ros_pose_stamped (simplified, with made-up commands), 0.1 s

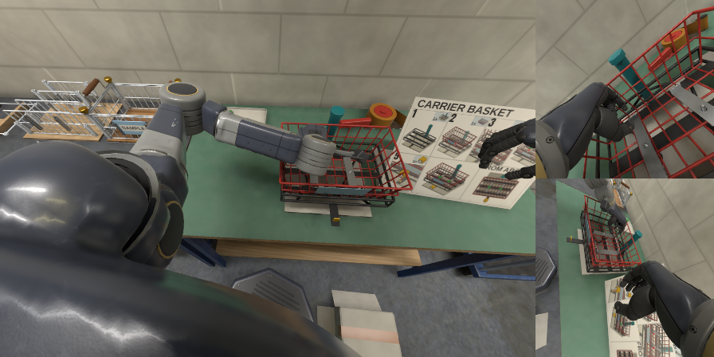R 526 -284 278, 0 0 -100, 26 97 0, 30, tips 15 24 124, 21 70 125, 4 69 125, -13 70 122, -27 72 109. L 524 91 129, 25 4 -97, -92 -29 -25, 14, tips 15 -27 124, 15 -68 125, 7 -43 67, -10 -42 59, -22 -41 54. Base. Head 28 58. Camera 96 31 618, 47 24 -85, 46 -89 0
right_pose: {position: {x: 0.5256, y: -0.2844, z: 0.2779}, orientation: {x: 0.129, y: 0.992, z: -0.001, w: 0.001}}
right_gripper: {position: 0.0302}
right_thumb: {thumb_x: 0.0153, thumb_y: 0.0241, thumb_z: 0.1242}
right_index: {index_x: 0.0213, index_y: 0.0696, index_z: 0.1252}
right_middle: {middle_x: 0.0039, middle_y: 0.0690, middle_z: 0.1253}
right_ring: {ring_x: -0.0126, ring_y: 0.0701, ring_z: 0.1220}
right_little: {little_x: -0.0273, little_y: 0.0720, little_z: 0.1092}
left_pose: {position: {x: 0.5242, y: 0.0911, z: 0.1291}, orientation: {x: -0.798, y: 0.589, z: -0.090, w: 0.093}}
left_gripper: {position: 0.0136}
left_thumb: {thumb_x: 0.0153, thumb_y: -0.0271, thumb_z: 0.1237}
left_index: {index_x: 0.0150, index_y: -0.0679, index_z: 0.1254}
left_middle: {middle_x: 0.0066, middle_y: -0.0433, middle_z: 0.0675}
left_ring: {ring_x: -0.0097, ring_y: -0.0415, ring_z: 0.0592}
left_little: {little_x: -0.0221, little_y: -0.0408, little_z: 0.0535}
base: {forward: 0.0000, left: 0.0000, turn_left: 0.000}
head: {pan: 0.481, tilt: 1.014}

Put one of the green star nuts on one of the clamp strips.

right_pose: {position: {x: 0.5252, y: -0.2845, z: 0.2780}, orientation: {x: 0.130, y: 0.992, z: -0.002, w: 0.001}}
right_gripper: {position: 0.0300}
right_thumb: {thumb_x: 0.0150, thumb_y: 0.0238, thumb_z: 0.1242}
right_index: {index_x: 0.0213, index_y: 0.0691, index_z: 0.1248}
right_middle: {middle_x: 0.0039, middle_y: 0.0689, middle_z: 0.1254}
right_ring: {ring_x: -0.0126, ring_y: 0.0702, ring_z: 0.1220}
right_little: {little_x: -0.0273, little_y: 0.0727, little_z: 0.1089}
left_pose: {position: {x: 0.5132, y: 0.1036, z: 0.1589}, orientation: {x: -0.781, y: 0.612, z: -0.085, w: 0.087}}
left_gripper: {position: 0.0174}
left_thumb: {thumb_x: 0.0148, thumb_y: -0.0238, thumb_z: 0.1239}
left_index: {index_x: 0.0148, index_y: -0.0696, index_z: 0.1253}
left_middle: {middle_x: 0.0065, middle_y: -0.0434, middle_z: 0.0707}
left_ring: {ring_x: -0.0097, ring_y: -0.0409, ring_z: 0.0630}
left_little: {little_x: -0.0215, little_y: -0.0398, little_z: 0.0572}
base: {forward: -0.0001, left: 0.0000, turn_left: 0.000}
